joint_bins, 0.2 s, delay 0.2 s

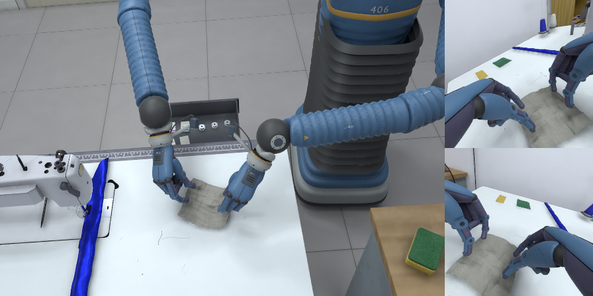R joints -36 98 32 101 91 -34 42, 710 -599 152, 10 43 -90, 96 -27 -2, 15, tips 17 20 144, 15 66 143, 6 34 81, -9 31 71. L joints 90 -13 -87 66 54 -54 79, 740 -499 153, -13 -42 -90, -96 28 1, 18, tips 16 -17 144, 16 -65 142, 6 -35 79, -9 -31 70. Torso joints 234. Camera 1383 -429 1148, -64 -6 -77, -3 100 -5

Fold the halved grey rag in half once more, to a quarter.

125 130 127 127 131 132 126 31 128 128 128 128 128 128 128 128 128 128 128 128 126 127 127 127 126 127 132 38 128 128 128 128 128 128 128 128 128 128 128 128 128
